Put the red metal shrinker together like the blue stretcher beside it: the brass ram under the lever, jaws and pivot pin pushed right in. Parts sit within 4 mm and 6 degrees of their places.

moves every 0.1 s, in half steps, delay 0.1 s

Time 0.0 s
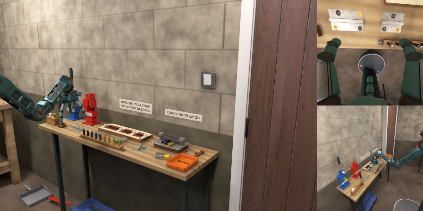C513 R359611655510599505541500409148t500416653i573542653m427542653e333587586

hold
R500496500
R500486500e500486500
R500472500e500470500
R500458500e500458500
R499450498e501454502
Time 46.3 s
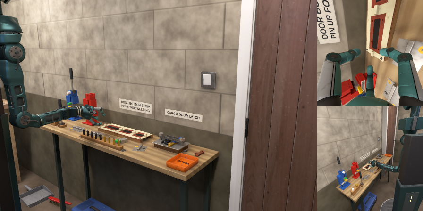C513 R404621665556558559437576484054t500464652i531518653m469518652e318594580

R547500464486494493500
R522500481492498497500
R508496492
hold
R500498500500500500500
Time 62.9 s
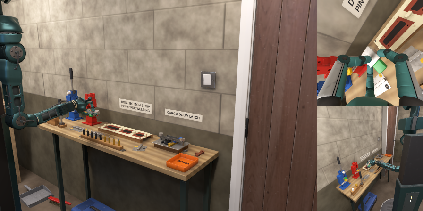C513 R388610674554553565476584451026t500494643i524514652m474515652e314594575

R496498502500500500500
hold
hold
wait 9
R496498502
R495500504
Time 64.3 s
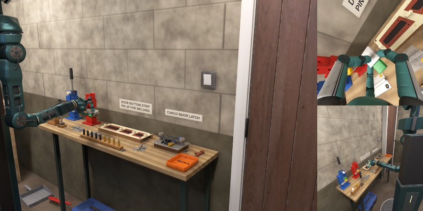C513 R388610675554553565476584451026t500494643i524514652m474515652e314594575

R495500504
hold
hold
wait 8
R496500495
R494500492
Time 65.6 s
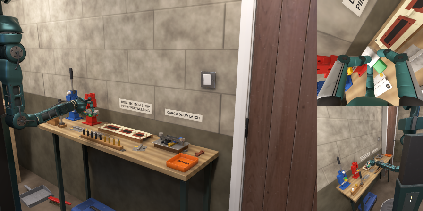C513 R387611675554553565476584451026t500494643i524514652m474515652e314594575

R490502487
R487502482
R484504479
R484504479
R483506477502500499500
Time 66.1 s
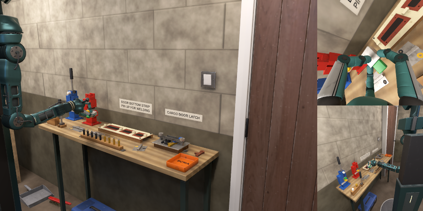C513 R384612671554554565475583451026t500494643i524514652m474515652e311594571

R485504476e485494476
R483508477
R481506478
R475518474
R478506475
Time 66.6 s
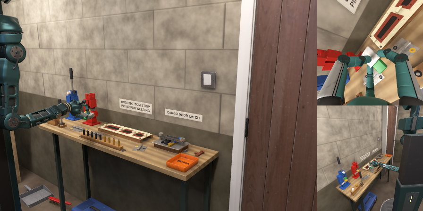C513 R380614666554554564475584451026t500494643i524514652m474515652e307593565

R483504477
R487504480
R492500488502500499500
R498494496
R503492507503500497500
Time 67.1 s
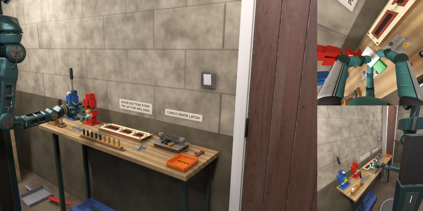C513 R377614662554553565476584452026t500494643i524514652m474515652e305592561

R508488514505500496500
R513486518
R514486518504500498500
R510490513504500498500
R506492508
